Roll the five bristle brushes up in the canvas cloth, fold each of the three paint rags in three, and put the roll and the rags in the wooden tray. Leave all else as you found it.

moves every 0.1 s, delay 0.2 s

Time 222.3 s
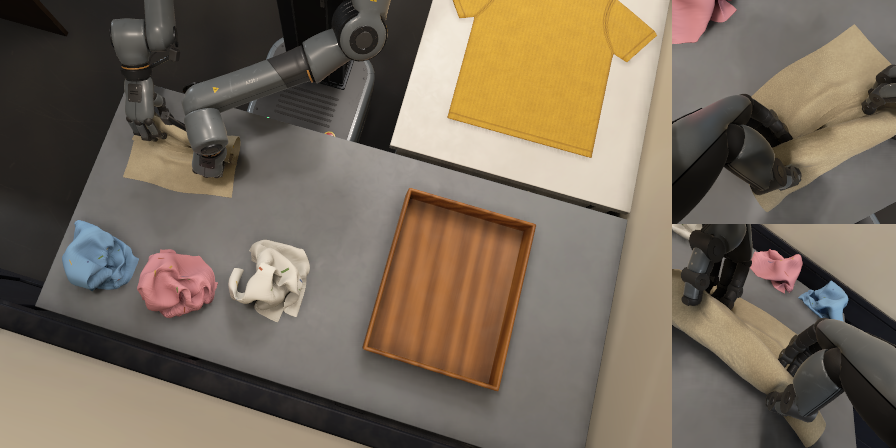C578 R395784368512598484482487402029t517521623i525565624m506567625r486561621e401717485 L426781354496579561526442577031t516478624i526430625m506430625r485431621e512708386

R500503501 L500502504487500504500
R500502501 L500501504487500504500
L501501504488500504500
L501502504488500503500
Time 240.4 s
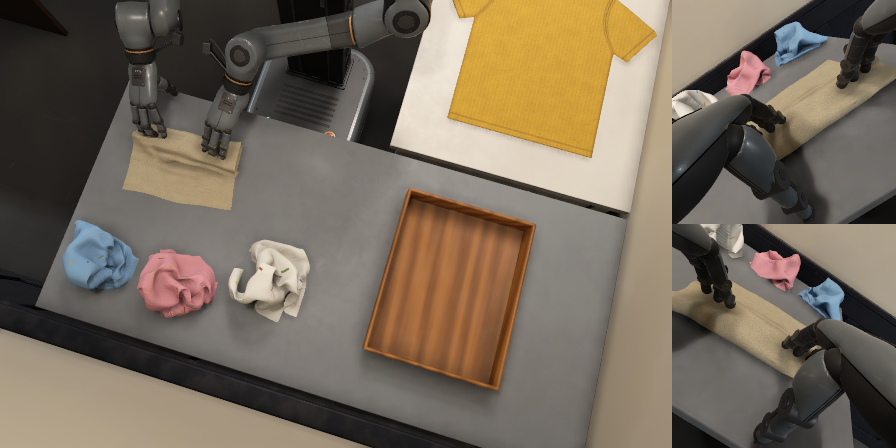C578 R398782376513598485479488403096t516488622i529605624m506607625r482607621e404715493 L431782367481598494534512593096t517513622i529394623m506393625r482393621e536718405

R498501493 L498501492
R498501493 L498501493
R497501492 L498501493
R497501492 L498501492
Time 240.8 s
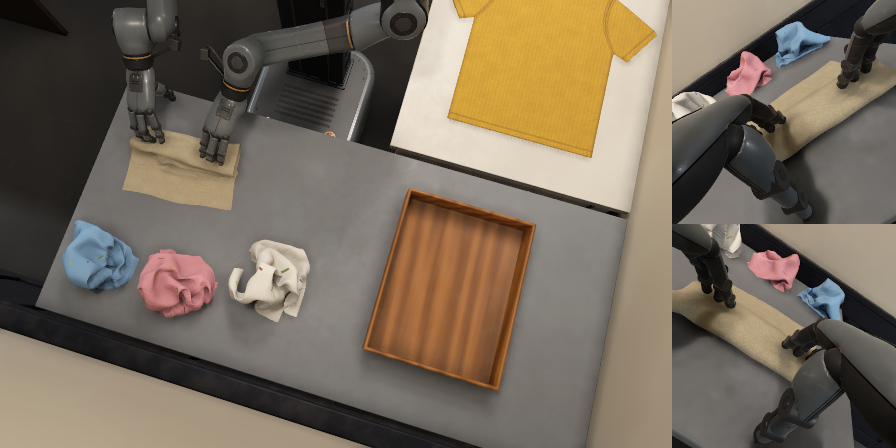C578 R397782373513598484479487403096t516488622i529605624m506607625r482607621e403716490 L430783363481598494534512593096t517513622i529394623m506393625r482393621e534717403

R498501493 L498501492
R499501495 L498500494
R499501496 L499500496
hold
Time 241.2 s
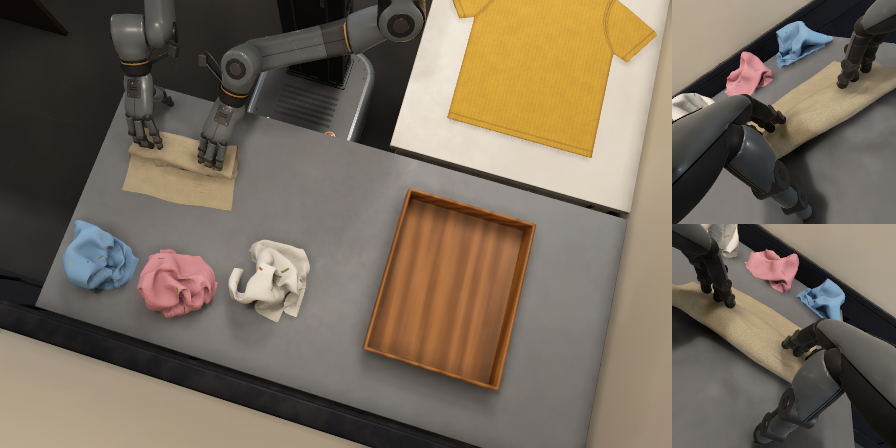C578 R396782369513598485479487403096t516488622i529605624m506607625r482607621e402717487 L428783360481598494534512593096t517513622i529394623m506393625r482393621e533717402

hold
hold
hold
hold
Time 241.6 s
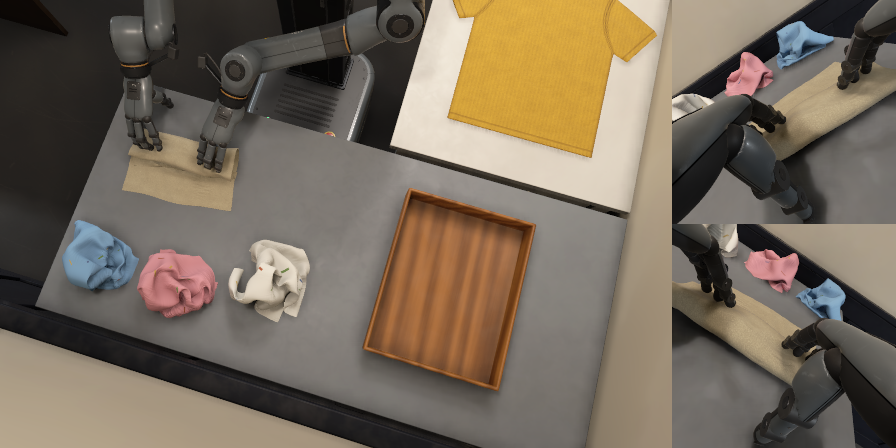C578 R395782369513598484479487403096t516488622i529605624m506607625r482607621e401717486 L428783359480598494534512593096t517513622i529394623m506393625r482393621e532717402

hold
hold
hold
hold
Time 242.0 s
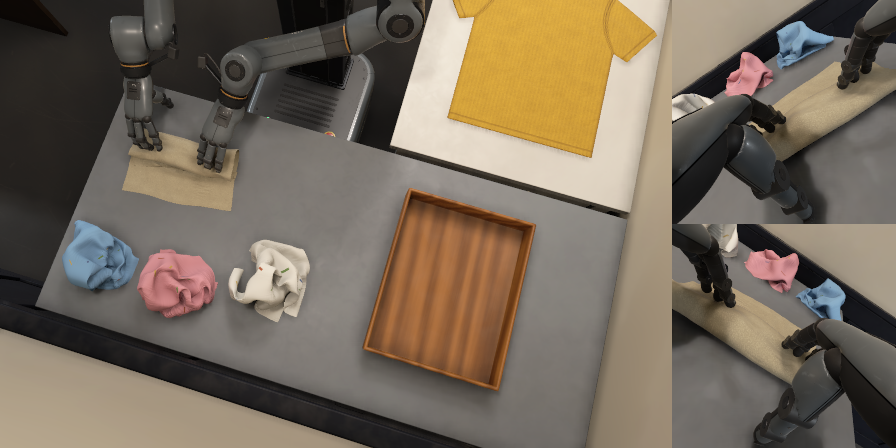C578 R395782369513598484479487403096t516488622i529605624m506607625r482607621e401717486 L428783359480598494534512593096t517513622i529394623m506393625r482393621e532717402

Lm500499499
hold
hold
hold
Lm500501501
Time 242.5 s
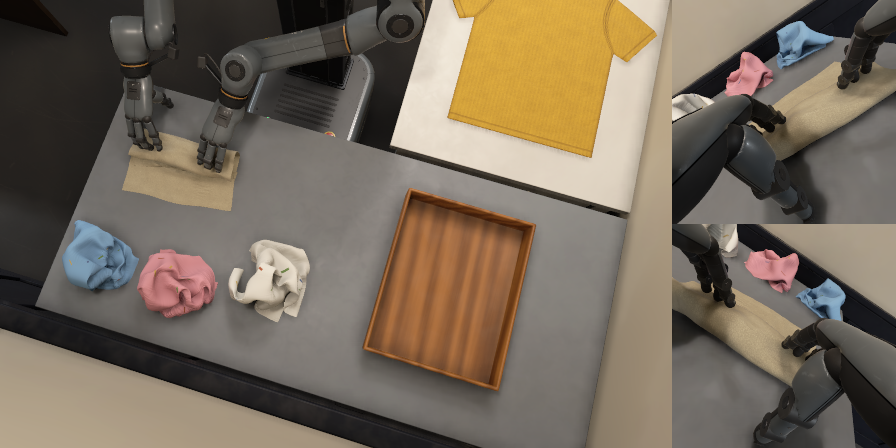C578 R395782369513598485479487403096t516488622i529605624m506607625r482607621e401717486 L428783359480598494534512593096t517513622i529394623m506393624r482393621e532717402

hold
hold
hold
hold
hold
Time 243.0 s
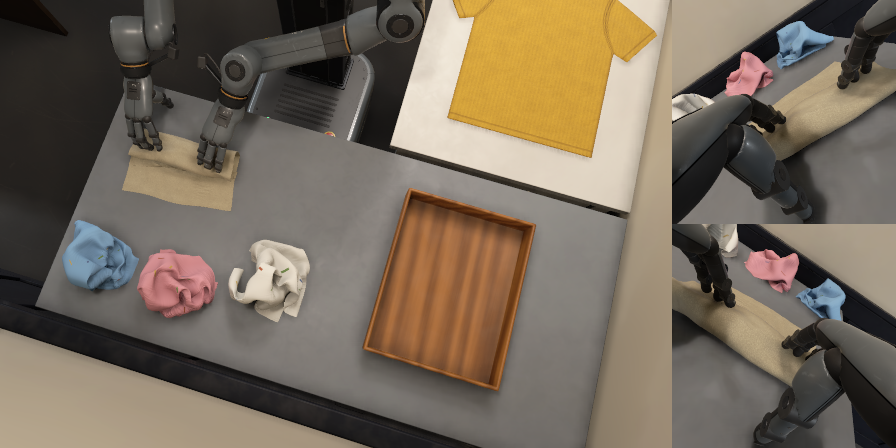C578 R395782369513598484479487403096t516488622i529605624m506607625r482607621e401717486 L428783359480598494534512593096t517513622i529394623m506393625r482393621e532717402

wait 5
Lm500500499
hold
hold
hold
Lm500500501
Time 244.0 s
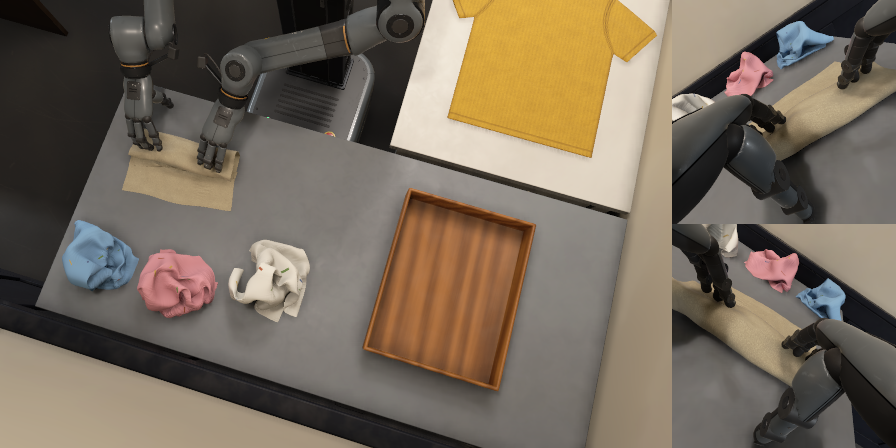C578 R395782369513598485479487403096t516488622i529605624m506607625r482607621e401717486 L428783359480598494534512593096t517513622i529394623m506393624r482393621e532717402

hold
hold
hold
hold
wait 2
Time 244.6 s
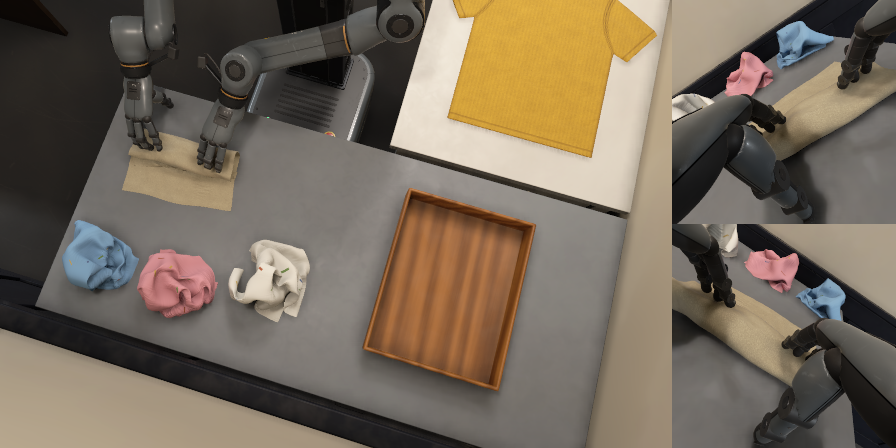C578 R395782369513598484479487403096t516488622i529605624m506607625r482607621e401717486 L428783359480598494534512593096t517513622i529394623m506393625r482393621e532717402

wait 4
Lm500500499
hold
hold
hold
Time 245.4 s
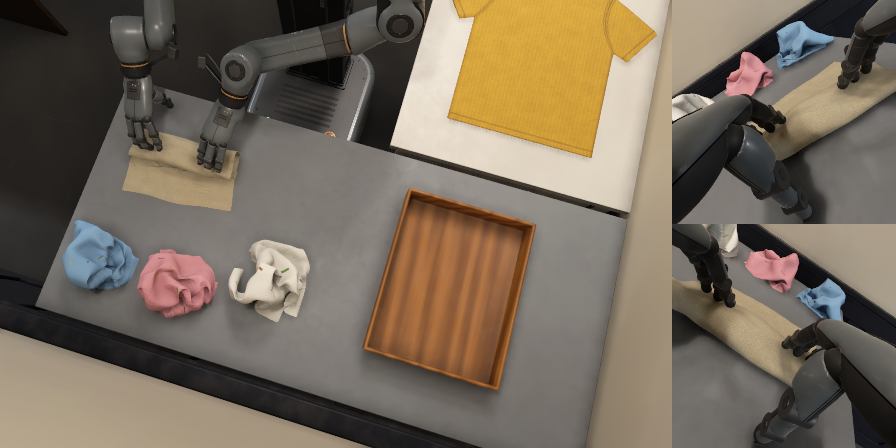C578 R395782369513598485479487403096t516488622i529605624m506607625r482607621e401717486 L428783359480598494534512593096t517513622i529394623m506393625r482393621e532717402

Lm500500501
hold
hold
hold
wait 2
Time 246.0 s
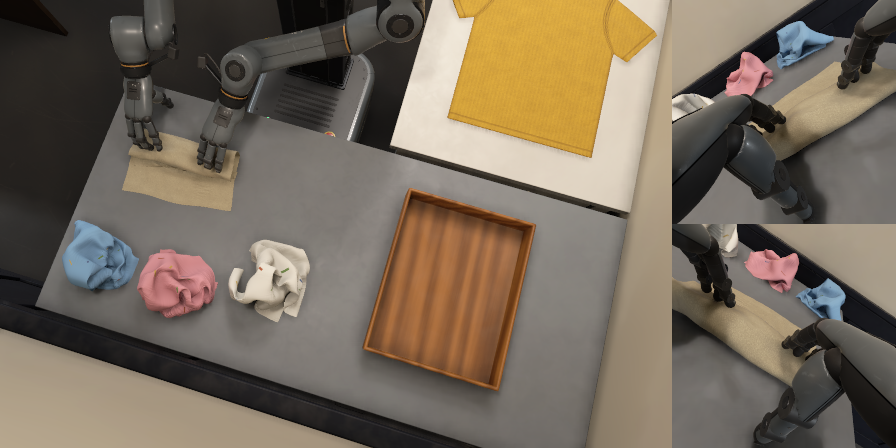C578 R395782369513598484479487403096t516488622i529605624m506607625r482607621e401717486 L428783359480598494534512593096t517513622i529394623m506393625r482393621e532717402

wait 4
Lm500500499
hold
hold
hold
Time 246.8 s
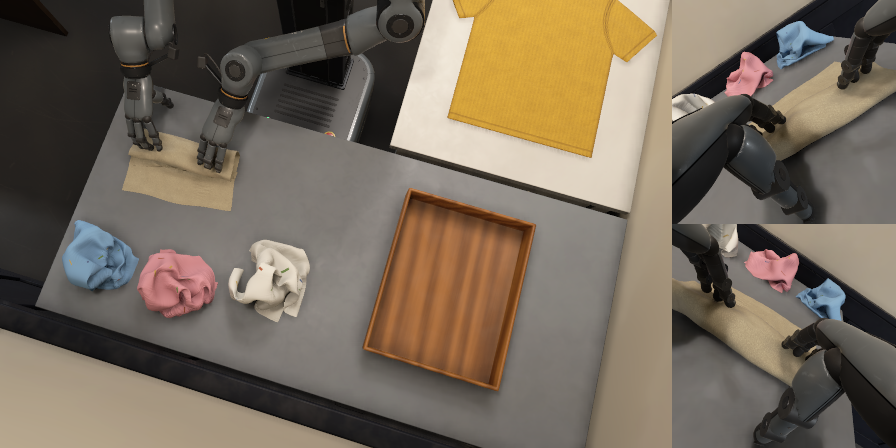C578 R395782369513598485479487403096t516488622i529605624m506607625r482607621e401717486 L428783359480598494534512593096t517513622i529394623m506393624r482393621e532717402

Lm500500501
hold
hold
hold
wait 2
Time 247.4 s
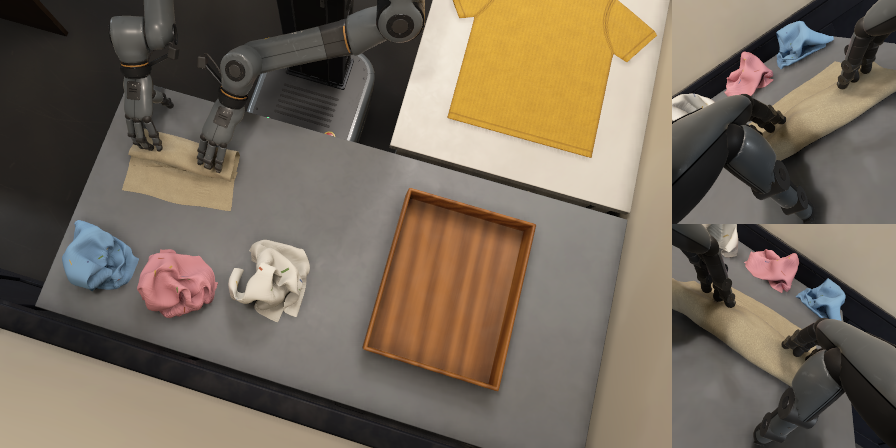C578 R395782369513598485479487403096t516488622i529605624m506607625r482607621e401717486 L428783359480598494534512593096t517513622i529394623m506393625r482393621e532717402

hold
hold
hold
Lm500500499
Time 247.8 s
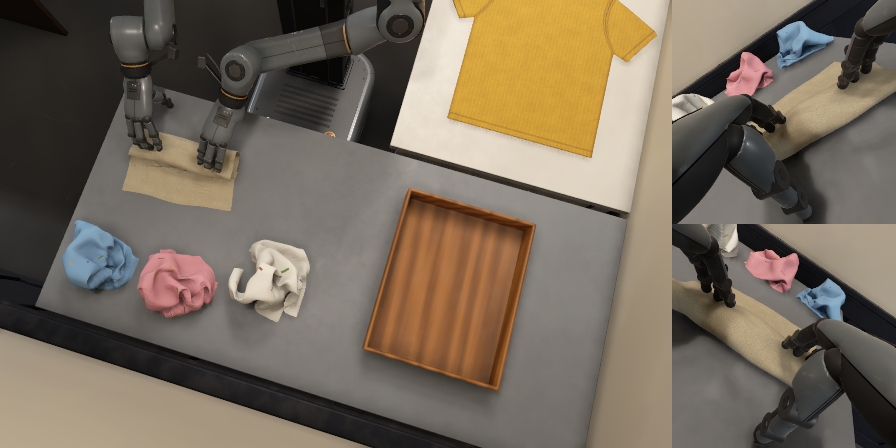C578 R395782369513598485479487403096t516488622i529605624m506607625r482607621e401717486 L428783359480598494534512593096t517513622i529394623m506393625r482393621e532717402

hold
hold
hold
Lm500500501
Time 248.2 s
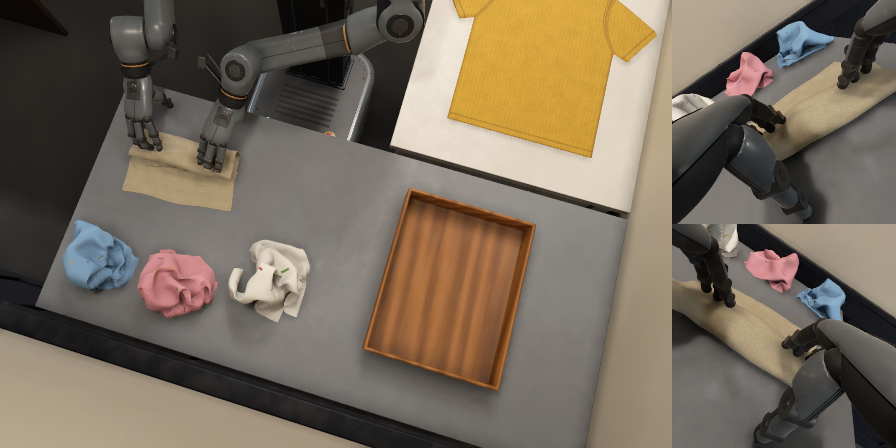C578 R395782369513598485479487403096t516488622i529605624m506607625r482607621e401717486 L428783359480598494534512593096t517513622i529394623m506393624r482393621e532717402

hold
hold
hold
hold
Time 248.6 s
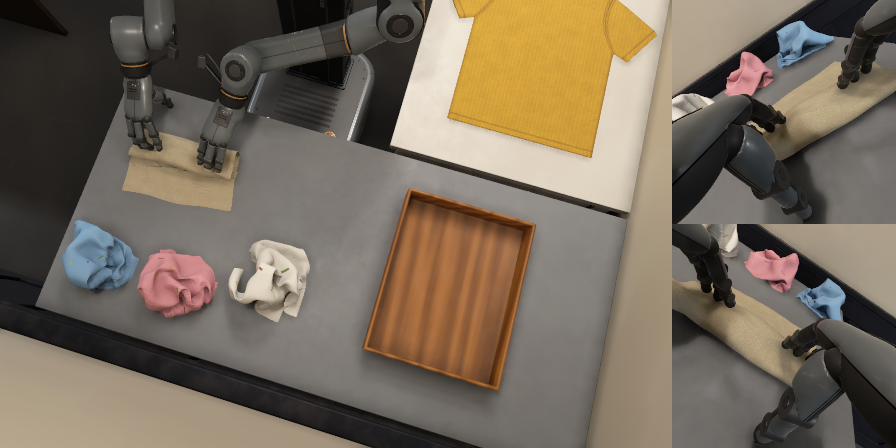C578 R395782369513598484479487403096t516488622i529605624m506607625r482607621e401717486 L428783359480598494534512593096t517513622i529394623m506393624r482393621e532717402

hold
hold
hold
hold
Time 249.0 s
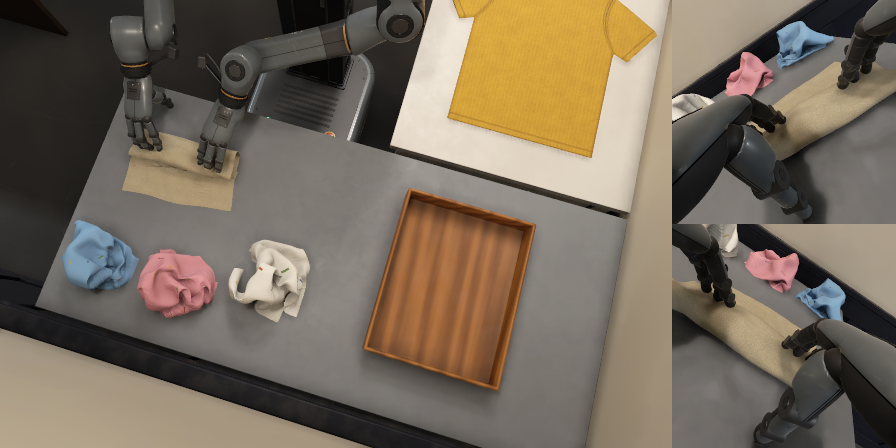C578 R395782369513598485479487403096t516488622i529605624m506607625r482607621e401717486 L428783359480598494534512593096t517513622i529394623m506393625r482393621e532717402

Lm500500499
hold
hold
hold
Lm500500501
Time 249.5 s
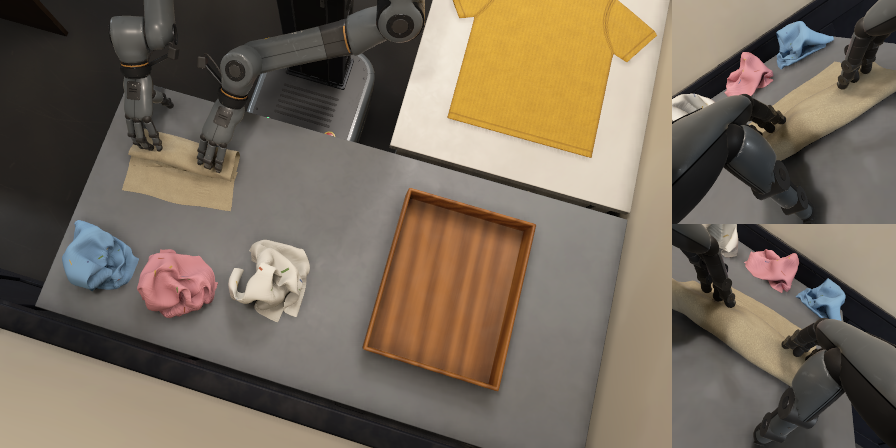C578 R395782369513598485479487403096t516488622i529605624m506607625r482607621e401717486 L428783359480598494534512593096t517513622i529394623m506393624r482393621e532717402

hold
hold
hold
hold
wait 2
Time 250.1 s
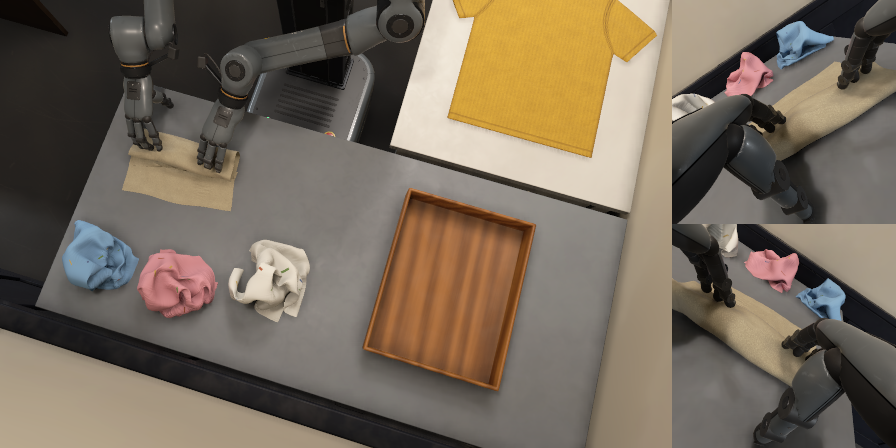C578 R395782369513598485479487403096t516488622i529605624m506607625r482607621e401717486 L428783359480598494534512593096t517513622i529394623m506393625r482393621e532717402

hold
hold
Lm500500499
hold
hold
hold
Lm500500501
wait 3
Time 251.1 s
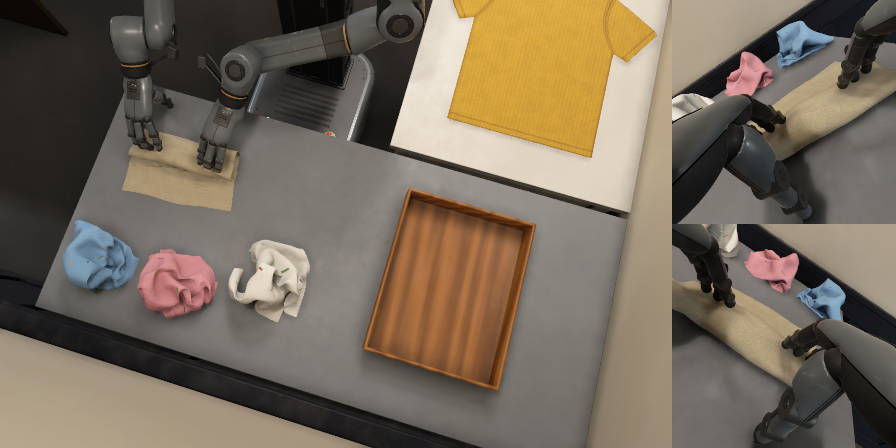C578 R395782369513598484479487403096t516488622i529605624m506607625r482607621e401717486 L428783359480598494534512593096t517513622i529394623m506393624r482393621e532717402

hold
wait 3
Lm500500499
hold
hold
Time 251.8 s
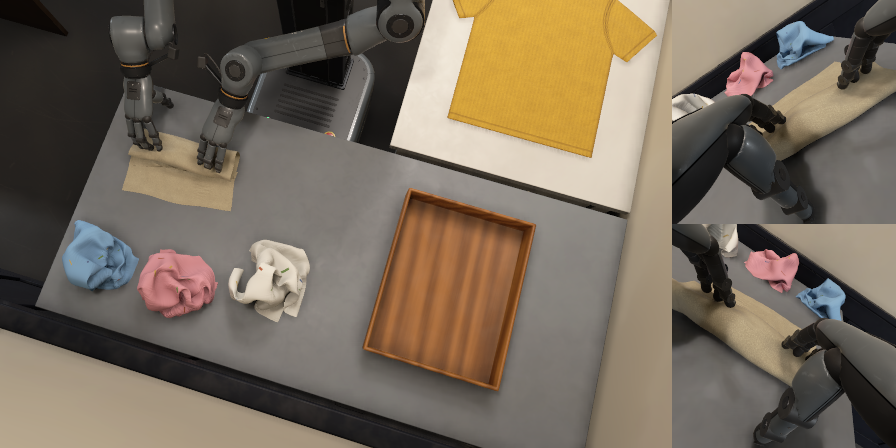C578 R395782369513598485479487403096t516488622i529605624m506607625r482607621e401717486 L428783359480598494534512593096t517513622i529394623m506393625r482393621e532717402

hold
Lm500500501
hold
hold
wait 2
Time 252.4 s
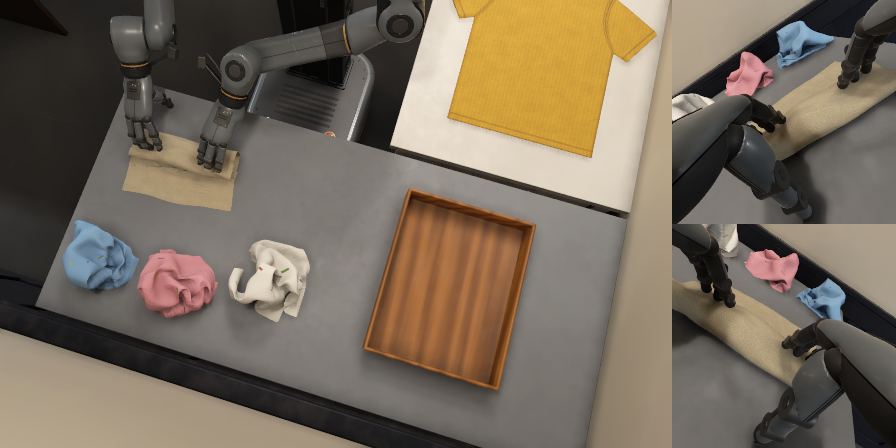C578 R395782369513598485479487403096t516488622i529605624m506607625r482607621e401717486 L428783359480598494534512593096t517513622i529394623m506393625r482393621e532717402

hold
hold
hold
Lm500500499
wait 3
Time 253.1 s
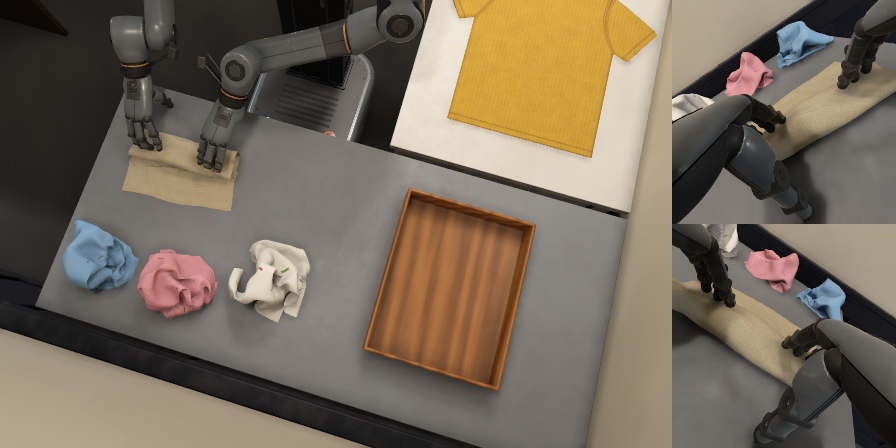C578 R395782369513598484479487403096t516488622i529605624m506607625r482607621e401717486 L428783359480598494534512593096t517513622i529394623m506393625r482393621e532717402

Lm500500501
hold
hold
hold
hold
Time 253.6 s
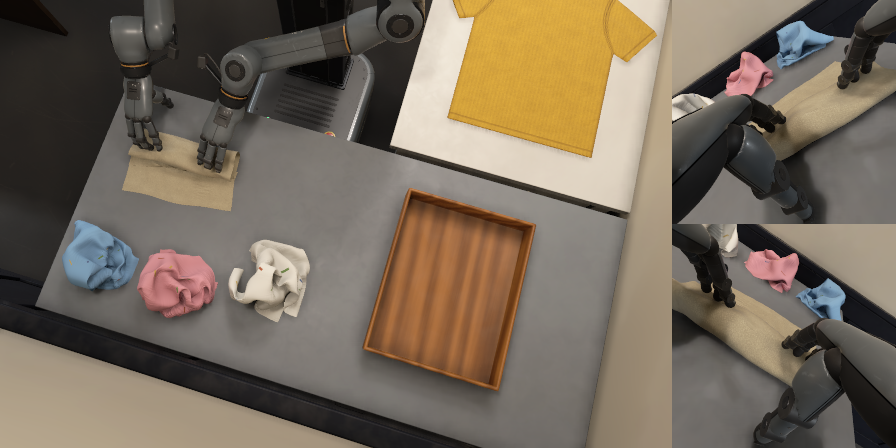C578 R395782369513598484479487403096t516488622i529605624m506607625r482607621e401717486 L428783359480598494534512593096t517513622i529394623m506393625r482393621e532717402

hold
hold
hold
Lm500500499
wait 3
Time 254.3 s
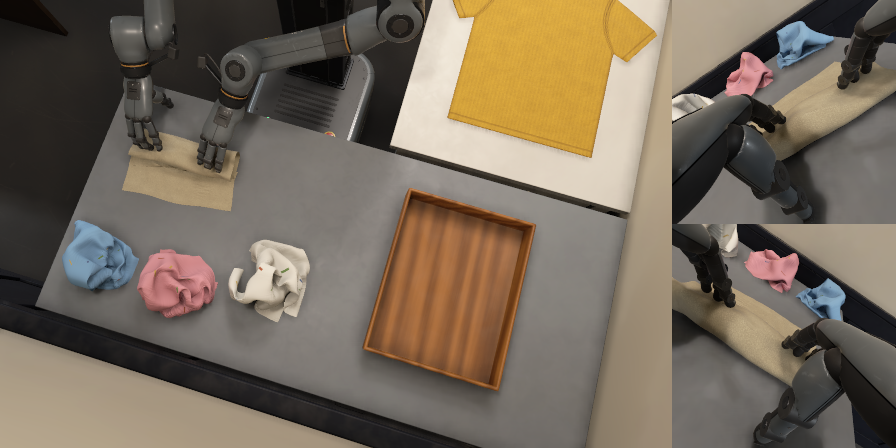C578 R395782369513598484479487403096t516488622i529605624m506607625r482607621e401717486 L428783359480598494534512593096t517513622i529394623m506393625r482393621e532717402

Lm500500501
hold
hold
hold
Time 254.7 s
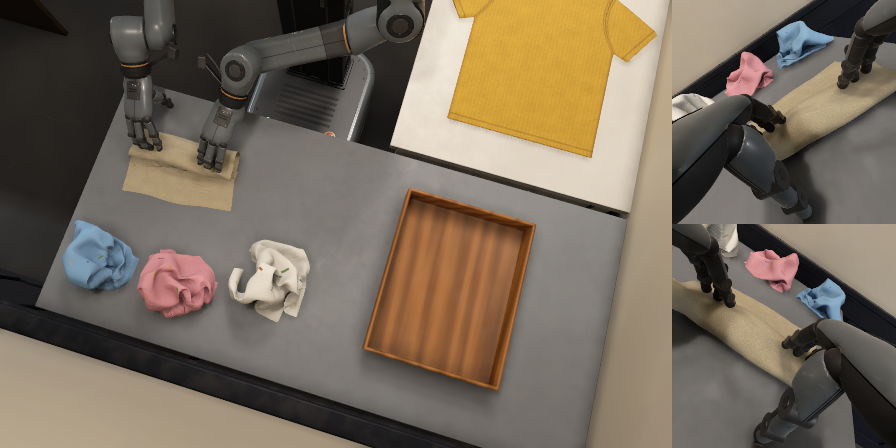C578 R395782369513598484479487403096t516488622i529605624m506607625r482607621e401717486 L428783359480598494534512593096t517513622i529394623m506393624r482393621e532717402

hold
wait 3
Lm500500499
hold
hold
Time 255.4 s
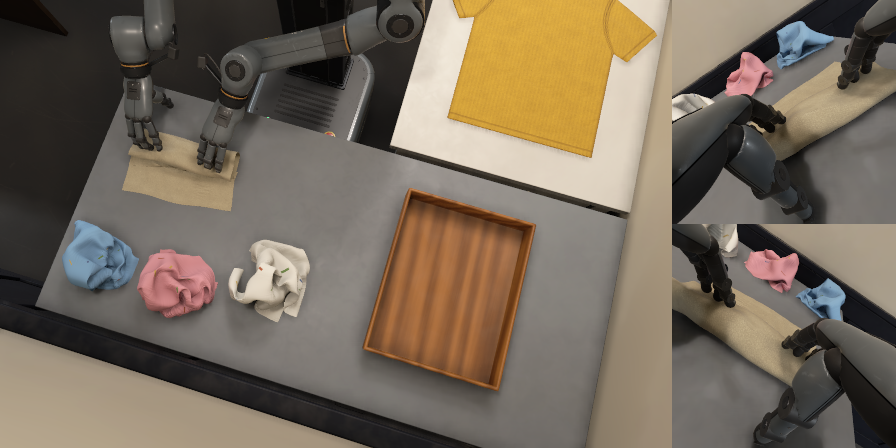C578 R395782369513598485479487403096t516488622i529605624m506607625r482607621e401717486 L428783359480598494534512593096t517513622i529394623m506393625r482393621e532717402

hold
Lm500500501
hold
hold
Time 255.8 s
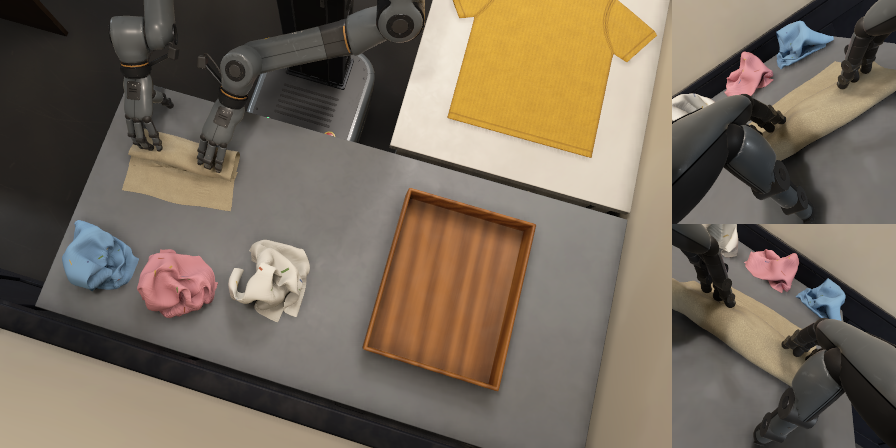C578 R395782369513598485479487403096t516488622i529605624m506607625r482607621e401717486 L428783359480598494534512593096t517513622i529394623m506393624r482393621e532717402

hold
hold
hold
hold
hold
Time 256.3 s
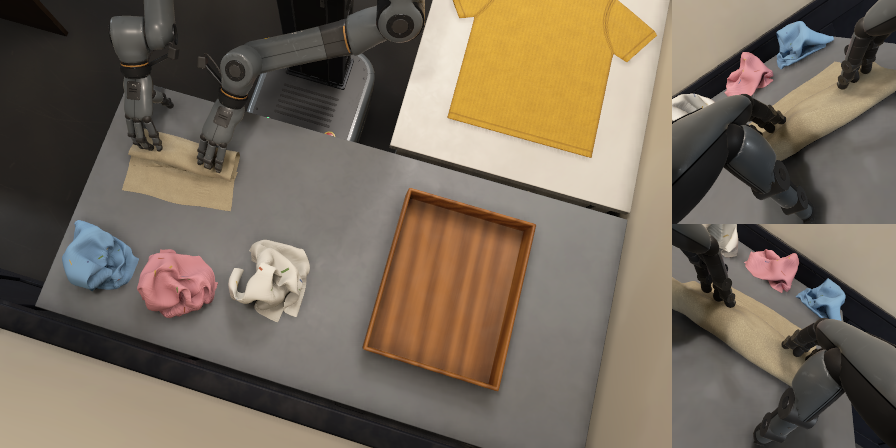C578 R395782369513598485479487403096t516488622i529605624m506607625r482607621e401717486 L428783359480598494534512593096t517513622i529394623m506393625r482393621e532717402

R500495499t500513502i499494501m500495500r500494500 L499496499t500495502i499505502m500505500r501506500
R499489497t500518502i499489501m500489500r501489500 L499490497t500489502i499511502m500511500r501511500
R498485494t500517501i499490500m500489499r501489500 L498484494t500488502i499511501m500511500r501511499
R498483492501501499500t500513501i499493499m500489500r501489500 L498483492t500489501i499511500m500511500r501510499e501496491
R497487489t500513500i499493499m500488500r501489500 L497487490501500500500i499509499m500511500r501511500
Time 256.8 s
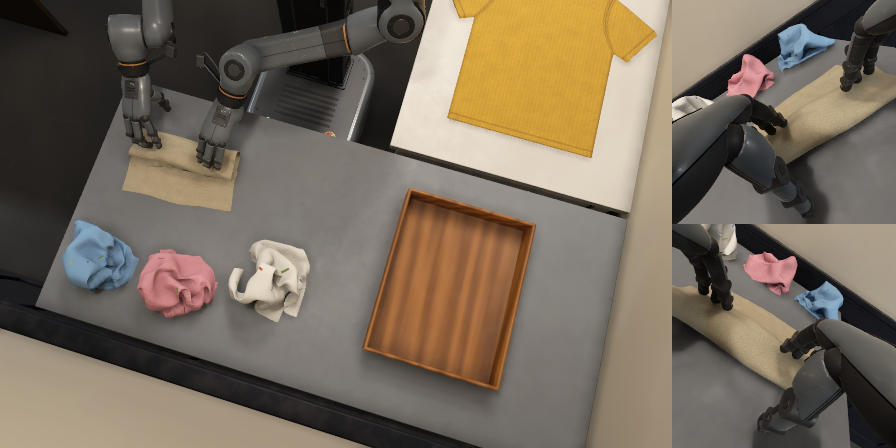C578 R395779368513598485479487403079t516501623i528595626m506599625r483599621e401717486 L428780358480598494534512593089t516507623i528403626m506401625r483401621e533717401

R496494487502500500500t500514500i499489500m500488500r501489500 L496494488502500500500i499510500m500512500r501513500
R495499486502500500500t500513500i499489500m500488500r501489500 L496498486502499499500i499510500m500512500r501512500
R495501486502501499500i499489500m500488500r501489500 L496499485502499499500t500497498i499511500m500512500r501512500
R495501486502501499500t500501500i499488500m500488500r501488500 L496500486t500493499i499510500m500507500r500505500
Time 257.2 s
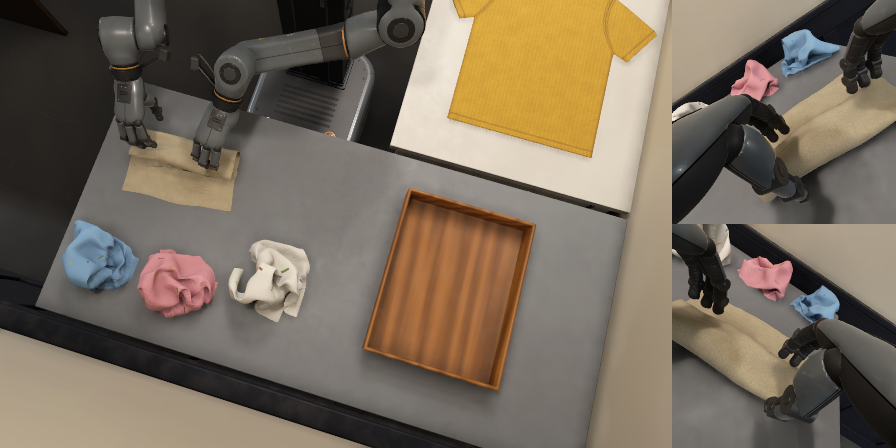C578 R394775363514598487479490403051t516517624i527584625m506584624r484585621e398717482 L427776354481598496534510593065t517497625i527415625m506415625r484416621e532715398

R495499485502500500500t500501500i500495500m500495500r500495499 L496500486501500500500t500491500i500505500m500506500r500505500
R496500486502500500500t500501500i499494500m500495500r501494499 L497499486502499500500t500489500i500504500r500503500
R496500486502501499500t501503499i500498499m500500499 L496499486502499499500t500489500r500503500
R495500486502501499500t500501500i500497500m500498500r500498500 L496500486502499499500t500499499i500503499m500502499
